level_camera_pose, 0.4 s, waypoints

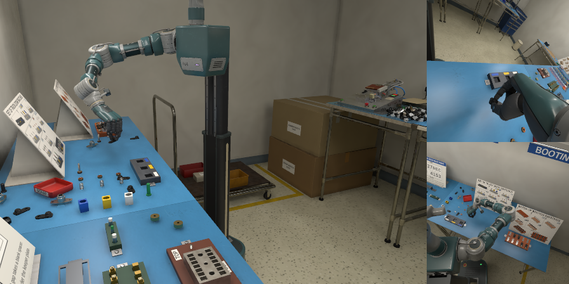R -406 385 1267, 0 100 0, 93 0 -37, 1, tips 15 35 124, 16 57 125, 7 45 63, -10 41 57, -22 41 51. Base. Camera 1389, 0 30 95, 100 -1 0
R398596567500600500593500463001t500500500i500500500m500500500r500500500l500500500 B500500500

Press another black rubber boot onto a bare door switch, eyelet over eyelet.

Rt501506499i501494499r500501499l500500499
